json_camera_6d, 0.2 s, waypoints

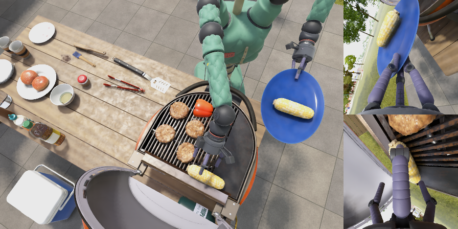R 131 210 866, -24 85 47, 35 -38 86, 102. L 563 -168 954, -33 94 -6, -73 -22 65, 12. Camera 1175, -7 -37 -92
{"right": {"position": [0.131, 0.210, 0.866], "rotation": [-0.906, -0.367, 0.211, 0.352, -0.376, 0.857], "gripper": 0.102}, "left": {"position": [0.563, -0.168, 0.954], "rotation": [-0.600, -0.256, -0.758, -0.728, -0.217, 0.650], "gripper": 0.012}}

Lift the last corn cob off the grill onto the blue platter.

{"right": {"position": [0.132, 0.235, 0.893], "rotation": [-0.904, -0.371, 0.213, 0.350, -0.356, 0.866], "gripper": 0.102}, "left": {"position": [0.563, -0.169, 0.950], "rotation": [-0.587, -0.299, -0.753, -0.735, -0.193, 0.650], "gripper": 0.000}}
